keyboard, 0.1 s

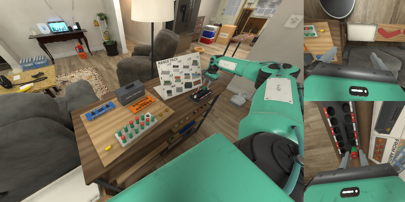R 449 521 708, -1 100 0, -59 0 81, 30. L -472 230 68, 0 100 0, -89 0 -46, 110. Base. Head -28 45. Camera 597, 0 71 71, 100 0 0

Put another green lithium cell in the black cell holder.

R> a2 r18 s2
